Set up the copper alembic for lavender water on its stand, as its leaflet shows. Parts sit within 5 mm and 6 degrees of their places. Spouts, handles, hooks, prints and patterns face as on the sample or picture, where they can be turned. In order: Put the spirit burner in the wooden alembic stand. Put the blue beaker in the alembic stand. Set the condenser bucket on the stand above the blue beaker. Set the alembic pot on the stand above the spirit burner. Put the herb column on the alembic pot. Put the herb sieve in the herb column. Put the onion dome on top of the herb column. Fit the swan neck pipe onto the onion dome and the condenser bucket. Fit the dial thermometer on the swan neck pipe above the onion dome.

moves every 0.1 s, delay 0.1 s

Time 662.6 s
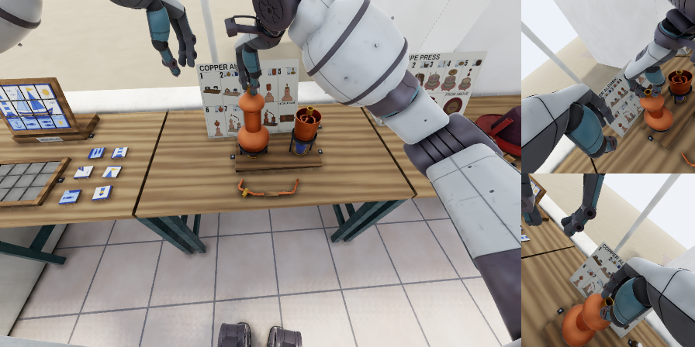C554 R491572384500600500459500591017t521539653i534576655m509577654e595567316 L450548371500600500472500404029t521467653i534417655m509417655e347531292 E505555

Rt500500499i500501500m500501500
Rt500498500i500503500m500503500
Rt500493500i500507500m500507500
Rt501489500i500509500m500509500
Rt501490500i500509500m500508500
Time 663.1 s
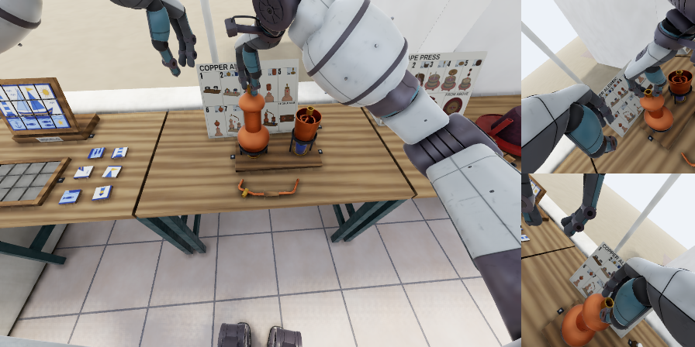C554 R491572384500600500459500591030t521532653i534583655m509584654e595567316 L450548371500600500472500404029t521467653i534417655m509417655e347531292 E505555

Rt500495500
Rt500499500
R500499500
R500493500
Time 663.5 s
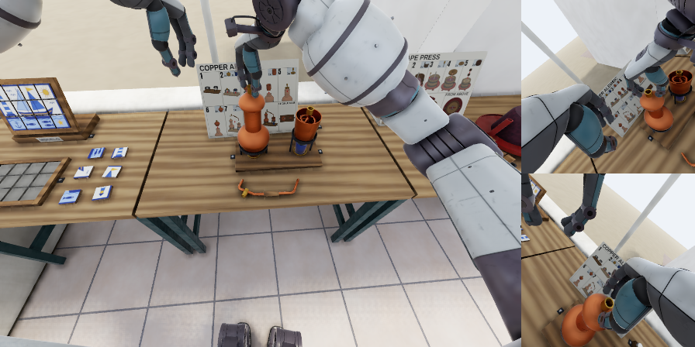C554 R491572384500600500459500591040t521528653i534588655m509589655e595567316 L450548371500600500472500404029t521467653i534417655m509417655e347531292 E505555

R500485498
R501479485500502500500
R502478469500505500500
R505490457500506500500
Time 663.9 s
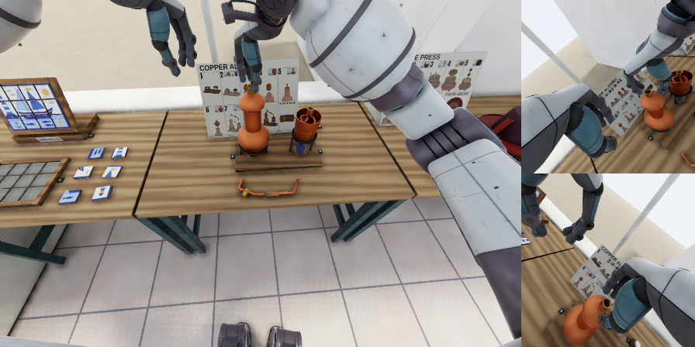C554 R492565379500600500461500592040t521528653i534588655m509589655e595565316 L450548371500600500472500404029t521467653i534417655m509417655e347531292 E505555

R507505452500506500500
R510524456499506499500e517517486
R513537464499506499500e519522482
R514547473499506500500e520527478
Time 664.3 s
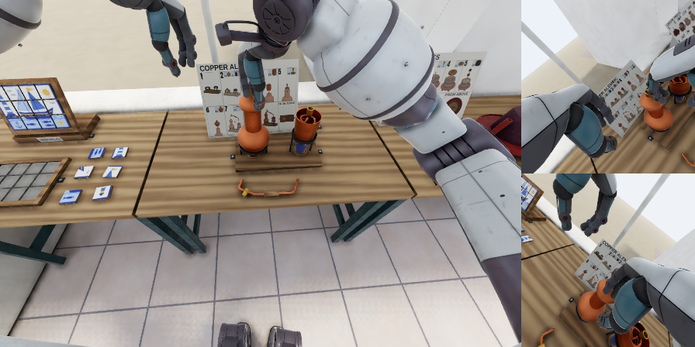C554 R496572359500600501471499596040t521528653i534588655m509589655e602571311 L450548372500600500472501404029t521467653i534417655m509417655e347531292 E505555

R514550479499506500500
R513551482499506500500
R512551482499506500500
R511551482499506500500
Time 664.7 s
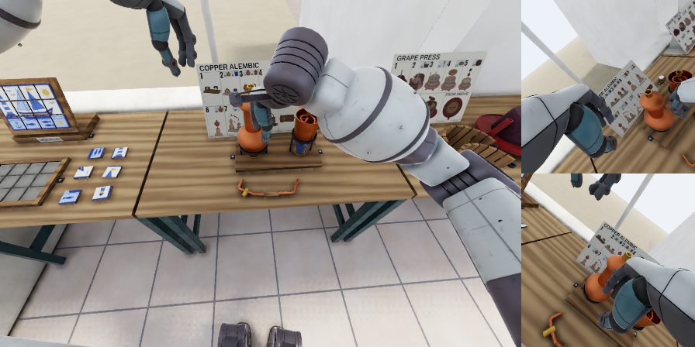C554 R500591351500600500478500598040t521528653i534588655m509589655e608581303 L450548371500600500472500404029t521467653i534417655m509417655e346531292 E505555

R510551482500506500500e514524474
R509552482500506499500e513523474
R509551482500506499500e511523473
R507548482500506500500e509523474
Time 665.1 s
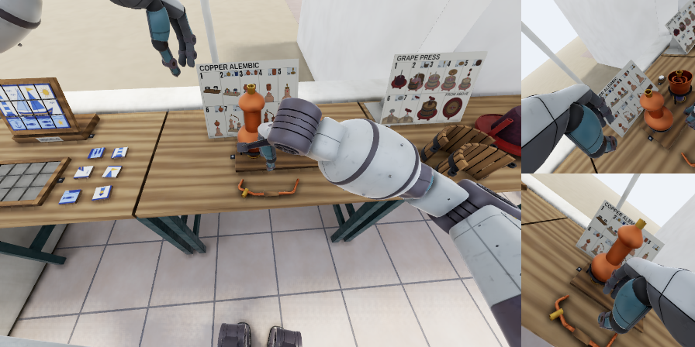C554 R505615342500600500488500599040t521528653i534588655m509589655e615595289 L450548372500600500472500404029t521467653i534417655m509417655e346531292 E505555

R507545483500506500500e508521475
R505536487500505500500e506516480
R503526491500503500500
R502515495
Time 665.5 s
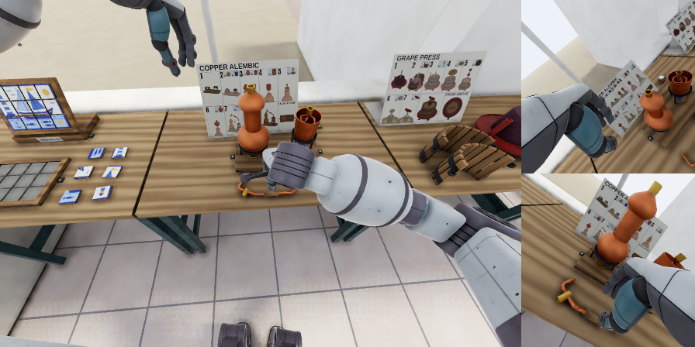C554 R507630337500600500495500600040t521528653i534588655m509589655e617601281 L450548372500600500472500404029t521467653i534417655m509417655e346531292 E505555

R501507497
R501502499
hold
R500500500
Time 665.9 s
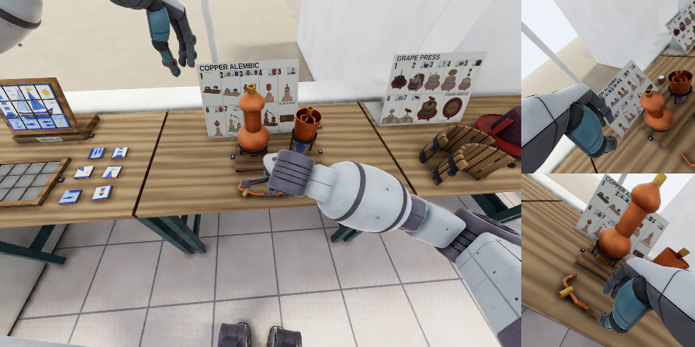C554 R508633336500600500495500600040t521528653i534588655m509589655e618602279 L450548372500600500472500404029t521467653i534417655m509417655e346531292 E505555

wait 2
R500500500500501500500
B501499501
R499500499 B501497503
R499500498 B502496504
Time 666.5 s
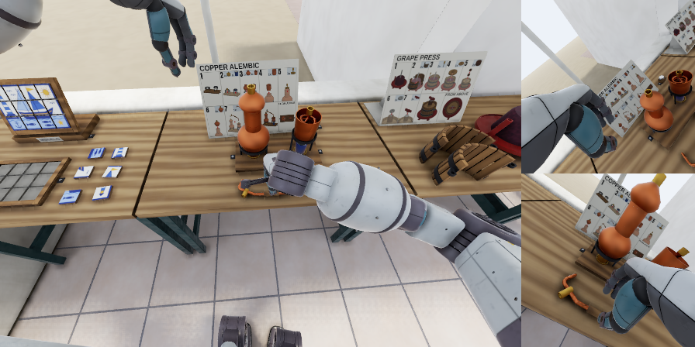C554 R508633336500600500496500600040t521528653i534588655m509589655e618603279 L450548372500600500472500404029t521467653i534417655m509417655e347531292 E505555

R500500497500501500500 L501500500500501500500 B503495505
R499500497 L501500499 B503494505
R498500497500501500500 L500501499500501500500 B503492506
R499500496500502500500 L500500499500502500500 B504492507
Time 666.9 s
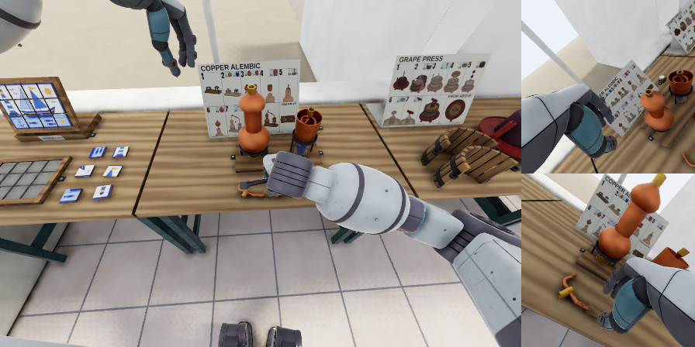C554 R507633334500600500497500600040t521528653i534588655m509589655e617603279 L450548371500600500471500404029t521467653i534417655m509417655e347531292 E505555

R499500495 L501499499 B505491509
R498500496500502500500 L501500499500502500500 B505490509
R497500496500502500500 L500501499500502500500 B505489510
R498500495500502500500 L501500499500502500500 B505488510
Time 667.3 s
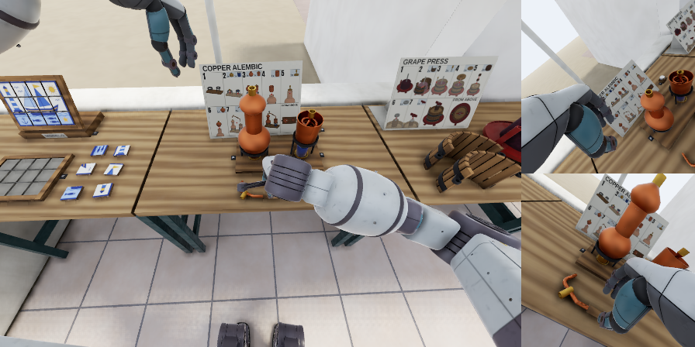C554 R506633333500600500500500600040t521528653i534588655m509589655e615605279 L450548371500600501469501405029t521467653i534417655m509417655e346531291 E505555

R498500494500502500500 L501500498500502500500 B506487511
R497500493500502500500 L501500498499503500500 B507487512
R497501494500503500500 B507487513
R497501495500503500500 L500500500500502500500 B507486513
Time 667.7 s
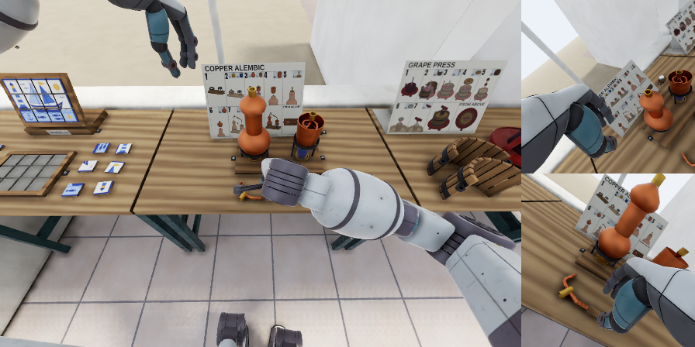C554 R505633330500600500503500600040t521528653i534588655m509589655e614606279 L450548370500600500466500406029t521467653i534417655m509417655e346532292 E505555

R496500494500502500500 L500500499500503500500 B507485513
R497499492500502500500 L501500498500503500500 B507485514
R497500492500503500500e494502503 L501500498500503500500 B507485514
R496500493500503500500 L500500498500503500500 B508484514
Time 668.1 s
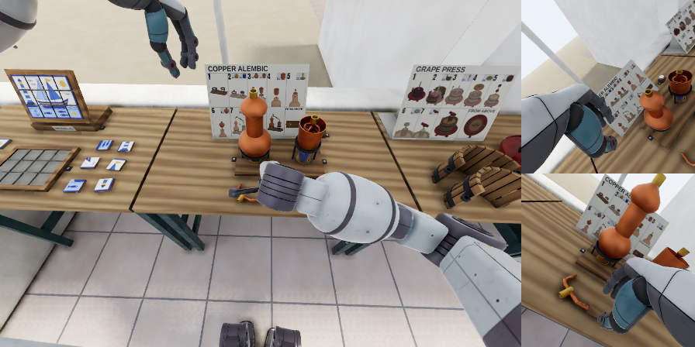C554 R504633327499600500507500600040t521528653i534588655m509589655e611608280 L450548370500600500462500408029t521467653i534417655m509417655e346532290 E505555

R496500494499503499500 L499500499500503500500 B508484514
R497501494499503500500 L500500499500502500500 B508485514
R496501494500503500500 L501500498500502500500 B507485514
R495500493500503500500 L500500498500503500500 B507485514
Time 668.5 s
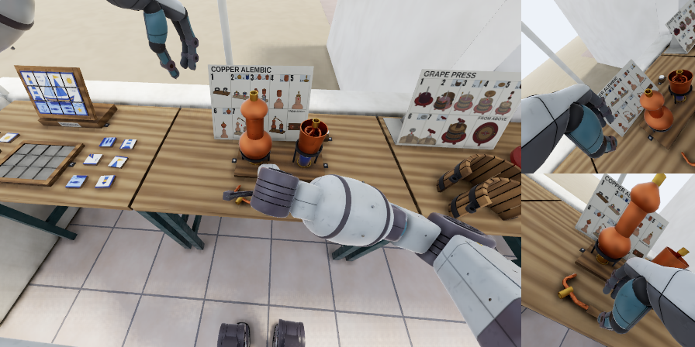C554 R502633324499600500512500599040t521528653i534588655m509589655e608610280 L450548369500600500458500409029t521467653i534417655m509417655e345532289 E505555

R496499493 L500500498500503500500 B507485514
R497500493500502500500 L500500498500503500500 B507485513
R497500494500503500500 L501500499500503500500 B507485512
R496500495500503500500 L501500499500502500500 B507486512
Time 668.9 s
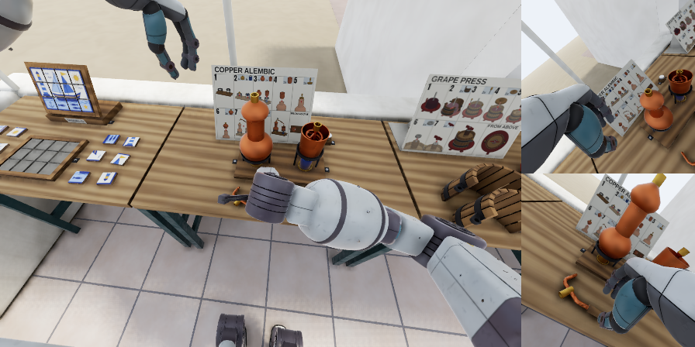C554 R501633321499600500515500599040t521528653i534588655m509589655e605613280 L450548368500600500454500411029t521467653i534417655m509417655e345532289 E505555

R496500495500502499500 L501500499500502500500 B507487512
R496501495500502499500 L500500498500502500500 B506488512
R496500495500502500500 L499500499500502500500 B506489511
R497500495500502500500 L499500498500502500500 B505489510
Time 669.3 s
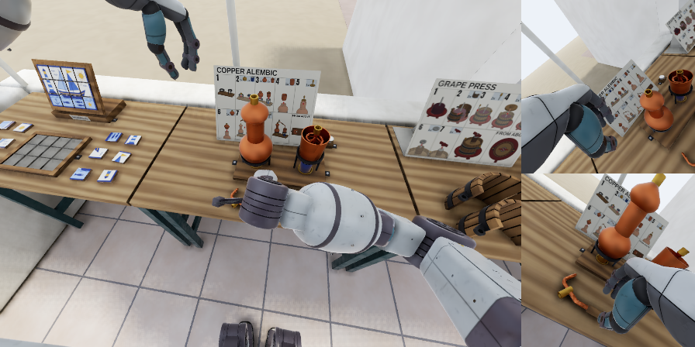C554 R499633319500600500519500598040t521528653i534588655m509589655e602614280 L451548367500600501451500413029t521467653i534417655m509417655e345532289 E505555

R497500496500502500500 L500500499500502500500 B505490509
R497500496 L501500499 B504491508
R497500497500501500500e498498505 L500500499499501500500 B504492507
R498500497500501500500e501491511 L499501499499502500500 B503493506
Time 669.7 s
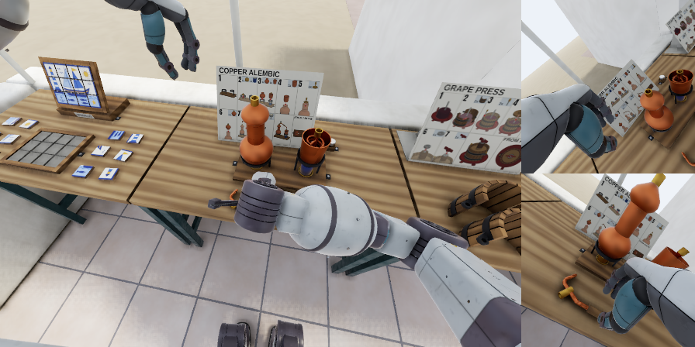C554 R498633318500600500521500598040t521528653i534588655m509589655e600615280 L451548367500600501449500414029t521467653i534417655m509417655e344532289 E505555

R498500498e503485515 B503494505
R499500498500501500500e503485514 B502495504
R499500499e502488511 B502496504
R499500499e501493507 L500500499 B501497503
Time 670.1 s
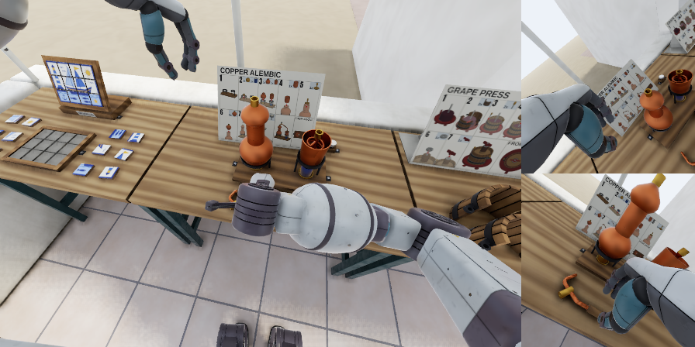C554 R497632317500600500523500597040t521528653i534588655m509589655e601610284 L451548367500600500448500415029t521467653i534417655m509417655e344532289 E505555

Re500495504
hold
hold
hold
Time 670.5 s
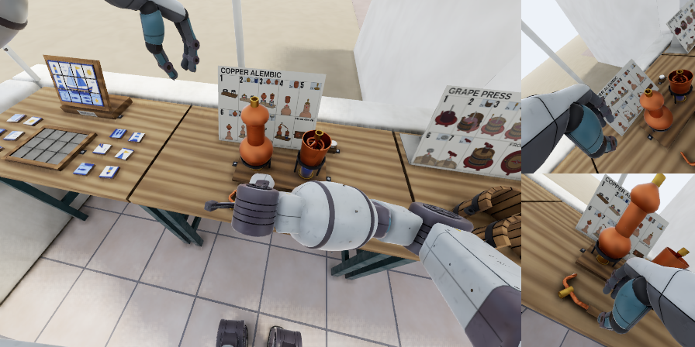C554 R497633317500600500523500597040t521528653i534588655m509589655e601608286 L451548367500600500448500415029t521467653i534417655m509417655e344532289 E505555

hold
hold
R499509499
R497518498
R497524497
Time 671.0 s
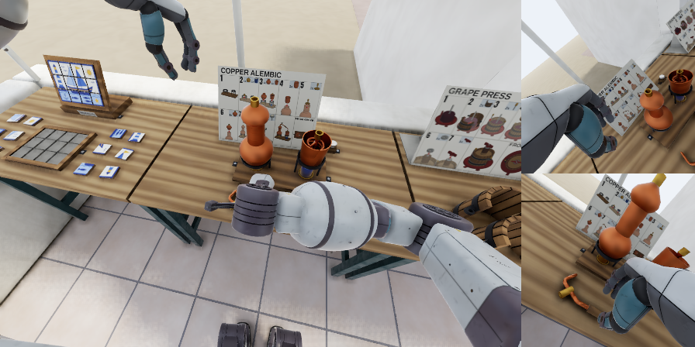C554 R496635316500600500523500597040t521528653i534588655m509589655e601610285 L451548367500600500448500415029t521467653i534417655m509417655e344532289 E505555

R497524499e501505493
R497522500e501503495
R498517500
R499510500
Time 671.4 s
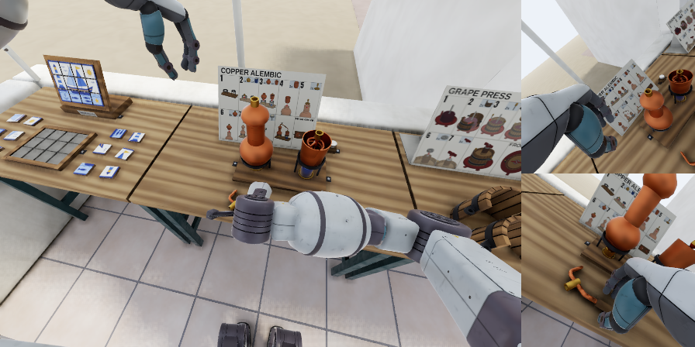C554 R495645316500600500523500597040t521528653i534588655m509589655e602612282 L451548367500600500448500415029t521467653i534417655m509417655e344532289 E505555

hold
hold
hold
Rt500504500i500496500m500497500
Rt500506500i500495500m500495500
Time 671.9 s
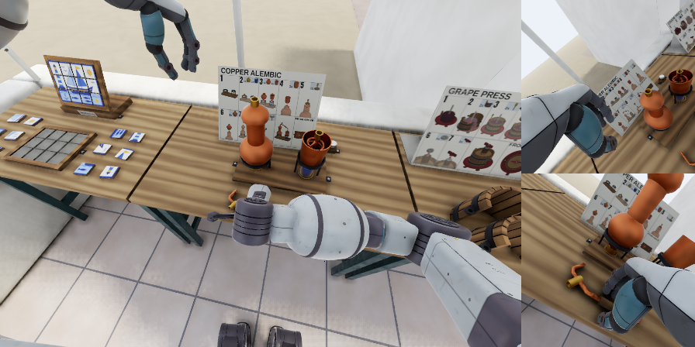C554 R495646316500600500523500597039t521528653i534587655m509588654e602612282 L451548367500600500448500415029t521467653i534417655m509417655e344532289 E505555

Ri500495500
Rt500505500i500495500m500495500
Rt500504500i500495500m500495500
Rt500504500i500495500m501495500
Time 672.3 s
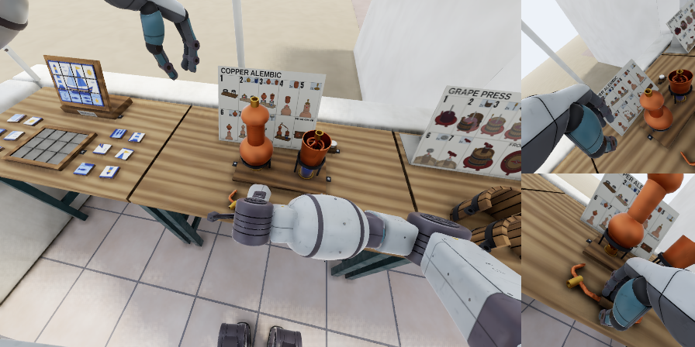C554 R495646316500600500523500597026t521534653i534581655m509581655e602612282 L451548367500600500448500415029t521467653i534417655m509417655e344532289 E505555

Rt500504500i500495500m501495500
Rt500504500i500495500m500495500
Rt500505500i500494500m500495500
Rt500505500i500494500m500495500
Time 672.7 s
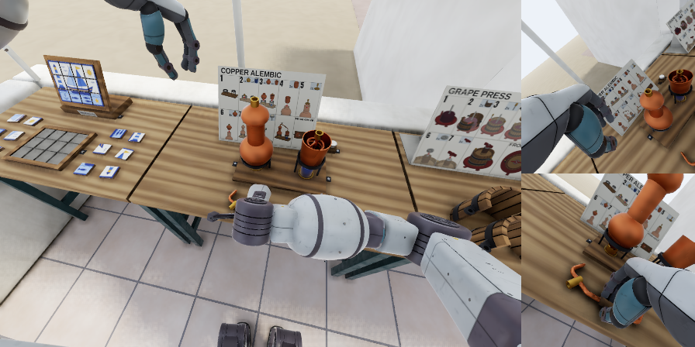C554 R495646316500600500523500597016t522539654i534575655m509575655e602612282 L451548367500600500448500415029t521467653i534417655m509417655e344532289 E505555

Rt500501500i500499500m500495500
Rt500505499i499497499m500498499
Rt501511497i499495498m499497498
Rt501518494i499492497m499494496
R500495500t502518494i499491497
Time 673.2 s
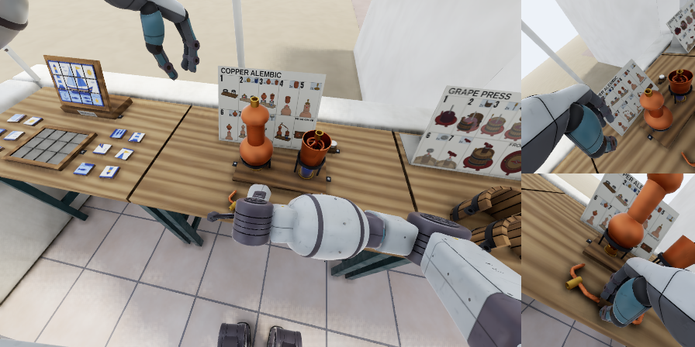C554 R495646316500600500523500597012t521540653i534573655m509573654e602612282 L451548367500600500448500415029t521467653i534417655m509417655e344532289 E505555

R500486500499500500500t502518495i498490497m500492497
R501475502495499502500t502517495
R504467505490497505500e506488509
R508461509486496507500e513481511
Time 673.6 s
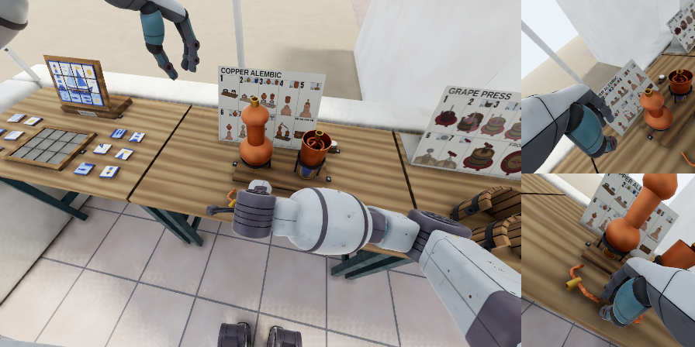C554 R496637316496600493521508598012t521541653i534573655m510573655e603610284 L451548367500600500448500415029t521467653i534417655m509417655e344532289 E505555

R511459512484495508500e521465519
R513458515483496508500e530446526
R513458516483496508500e532439524
R513458516483496509500e526452514
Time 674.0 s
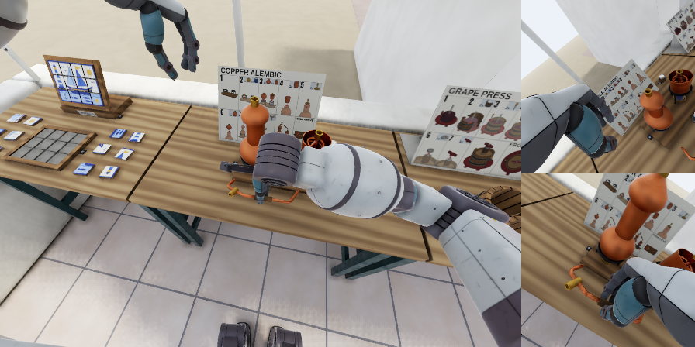C554 R500620321486594469512532594012t521541653i533573655m510573655e613591293 L451548367500600500448500415029t521467653i534417655m509417655e344532289 E505555

R514458515483496509500e519470506
R514459515483496509500e516471505
R513459516483496508500e515465507
R513459516483496508500e510472506
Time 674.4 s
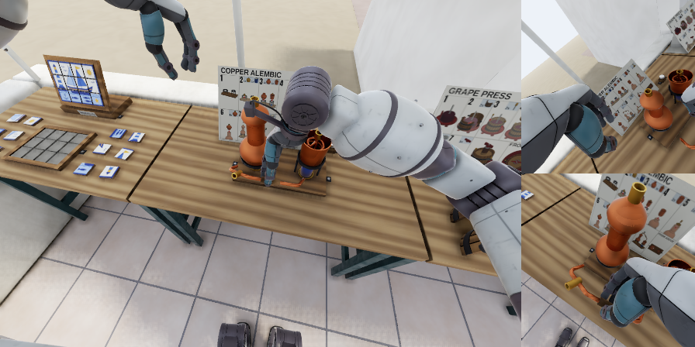C554 R505602326478582447502555584012t521541653i533573655m510573655e620577296 L451548367500600500448500415029t521467653i534417655m509417655e344532289 E505555

R513460516483496509500e504483505
R513461516483495509500e505479507
R513462517483495508500e505473509
R513462519484496508500e501475510
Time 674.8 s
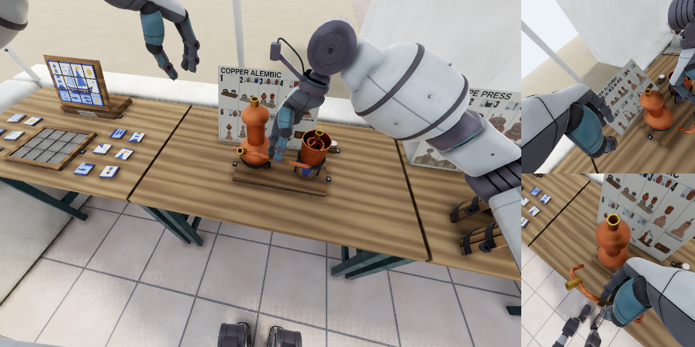C554 R510586331473565429490571570012t521541653i533573655m510573655e622570298 L451548367500600500448500415029t521467653i534417655m509417655e344532289 E505555

R513463520484496508500e499474510
R513465522483496508500e496475511
R513467525483496508500e495472512
R513472529483496508500e492472514
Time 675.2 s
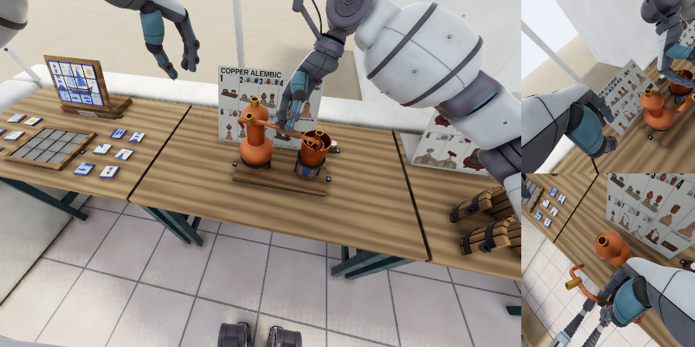C554 R516568341471540413475585547012t521541653i533573655m510573655e621556304 L451548367500600500448500415029t521467653i534417655m509417655e344532289 E505555

R513476533484496508500e487473516
R513483536484496508500e482477517
R512491538485496508500e475487519
R509499534487496507500e473495518
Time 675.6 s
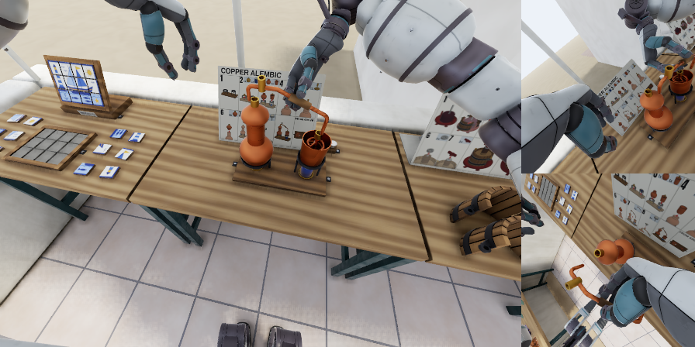C554 R522560356473515405462589525012t521541653i533573655m510573655e614547311 L451548367499600500448500415029t521467653i534417655m509417655e344532289 E505555

R505503525490497505500e478494514
R502503515494498502500e486492509
R501502506498499501500e493496505
R501501501
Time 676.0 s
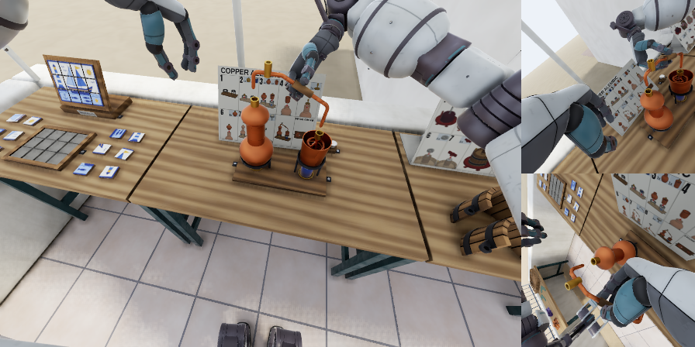C554 R523560363475504403457589514012t521541653i533573655m510573655e607545315 L451548367500600500448500415029t521467653i534417655m509417655e344532289 E505555

R501500500500500500500
hold
hold
hold
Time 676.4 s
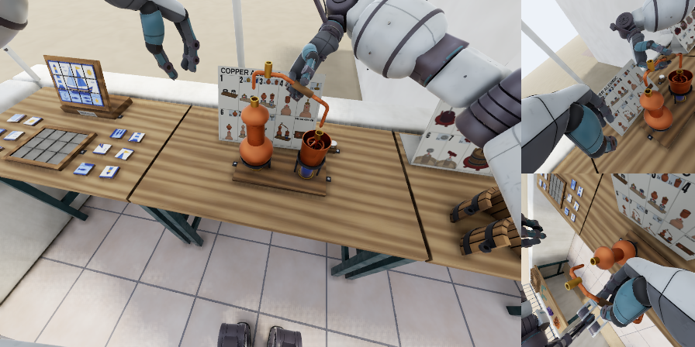C554 R524561363475503403457589514012t521541653i533573655m510573655e607545315 L451548367500600500448500415029t521467653i534417655m509417655e344532289 E505555

R500505501500500499500
R500512502499500498500
R500517503499500498500
R500517503499500498500
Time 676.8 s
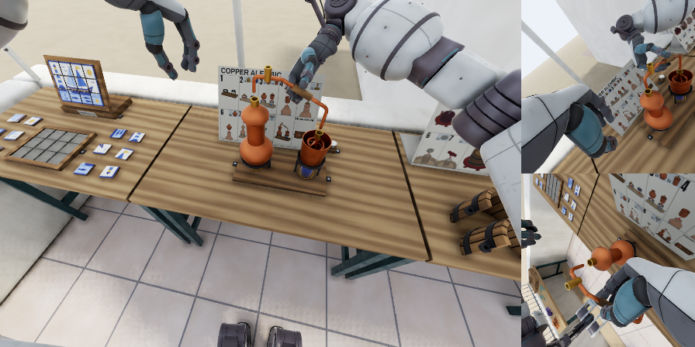C554 R524565364475503403459590513012t521541653i533573655m510573655e606546316 L451548367500600500448500415029t521467653i534417655m509417655e344532289 E505555

R500517502
R500517500
R500514499
R500509500
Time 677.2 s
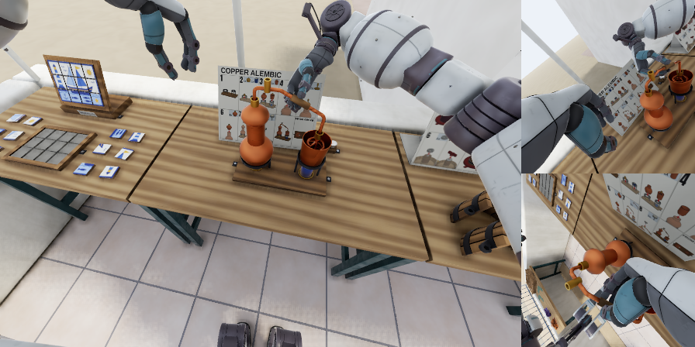C554 R524572364475503403460591513012t521541653i533573655m510573655e605550316 L451548367500600500448500415029t521467653i534417655m509417655e344532289 E505555

R500505500
hold
hold
hold
R500500501
